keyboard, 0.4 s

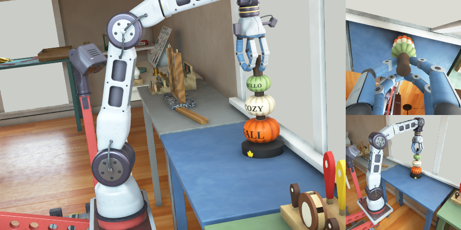R 214 240 1385, 0 100 0, 38 0 -93, 23, tips 19 -19 147, 18 20 147, -18 7 142, -18 -6 142. Camera 512, -3 25 97, 99 11 0

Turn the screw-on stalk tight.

> z5 thumb 0 -4 0 index 0 5 0 middle 0 5 1 ring 0 -5 1
